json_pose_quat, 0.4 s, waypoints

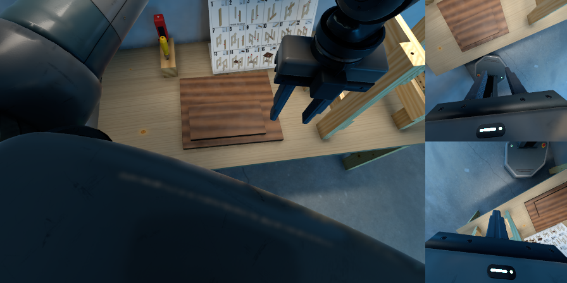R 470 -399 489, 0 0 -100, 16 99 0, 0. L 357 -47 486, 1 0 -100, 26 -97 1, 53. Base. Head 22 68. Camera 108 19 852, 34 14 -93, 38 -92 0
{"right": {"position": [0.470, -0.399, 0.489], "rotation": [0.000, 0.078, 0.997, -0.001], "gripper": 0.000}, "left": {"position": [0.357, -0.047, 0.486], "rotation": [0.002, 0.991, 0.132, 0.006], "gripper": 0.053}, "base": [0.000, 0.000, 0.000], "head": [0.390, 1.186]}

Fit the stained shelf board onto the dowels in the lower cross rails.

{"right": {"position": [0.469, -0.399, 0.378]}, "left": {"position": [0.357, -0.047, 0.375]}, "head": [0.389, 1.185]}
